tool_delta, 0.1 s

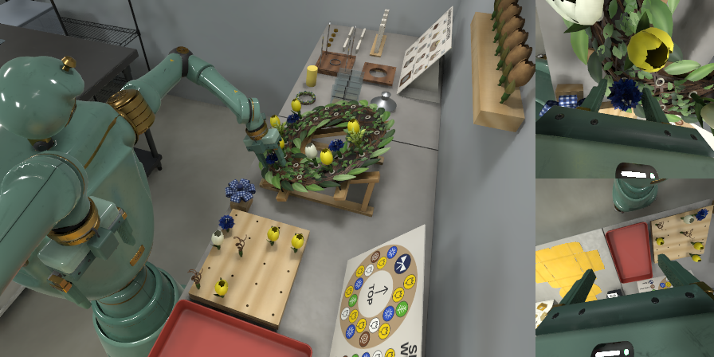R -272 539 286, 0 100 0, 35 0 94, 110. L 11 860 840, 38 91 -16, 86 -41 -31, 59. Base. Camera 971, -1 75 67, 100 1 0

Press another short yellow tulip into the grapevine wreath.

R500500500 L500499483 B500500500
